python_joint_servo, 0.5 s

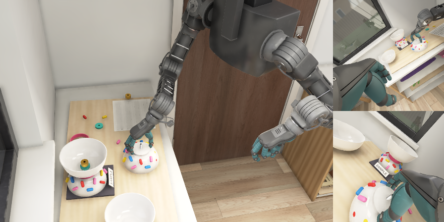R joints 21 9 -47 96 -11 -84 60, 516 -27 91, 0 0 -100, 98 -22 0, 71, tips 16 2 125, 25 87 126, 7 88 125, -10 42 56. L joints -36 39 56 139 79 -87 -18, 309 425 313, 0 0 -100, -91 42 0, 40, tips 15 -19 125, 23 -74 125, 6 -74 125, -10 -40 66. Torso joints 458. Base. Camera 1119 884 1183, -49 -60 -63, -80 60 4
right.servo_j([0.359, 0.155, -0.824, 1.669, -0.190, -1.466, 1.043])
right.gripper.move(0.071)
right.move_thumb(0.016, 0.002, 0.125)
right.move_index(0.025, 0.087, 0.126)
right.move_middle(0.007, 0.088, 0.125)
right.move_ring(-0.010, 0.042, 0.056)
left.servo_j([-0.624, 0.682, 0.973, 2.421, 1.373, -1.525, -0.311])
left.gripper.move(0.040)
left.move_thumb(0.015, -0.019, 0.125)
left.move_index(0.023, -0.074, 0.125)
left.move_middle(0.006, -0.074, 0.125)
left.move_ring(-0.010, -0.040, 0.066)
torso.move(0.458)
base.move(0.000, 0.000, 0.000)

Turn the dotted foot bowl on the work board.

right.servo_j([0.359, 0.119, -0.815, 1.643, -0.234, -1.516, 1.104])
right.gripper.move(0.056)
right.move_thumb(0.019, 0.030, 0.122)
right.move_index(0.023, 0.074, 0.125)
right.move_middle(0.006, 0.074, 0.123)
right.move_ring(-0.010, 0.042, 0.057)
left.move_thumb(0.015, -0.019, 0.124)
left.move_middle(0.006, -0.075, 0.125)
